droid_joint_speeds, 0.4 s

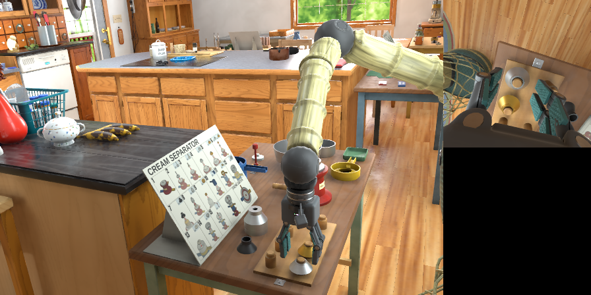R joints 116 -16 66 96 -64 -60 7, 481 373 74, 0 -1 -100, 100 4 0, 66. Torso joints 526. Base. Camera 206 1205 668, 47 -82 -34, -88 -48 -7

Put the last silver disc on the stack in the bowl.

[0.00, -0.02, -0.01, -0.01, -0.01, 0.00, 0.01, 0.41, 0.001, 0.000, 0.000, 0.000]
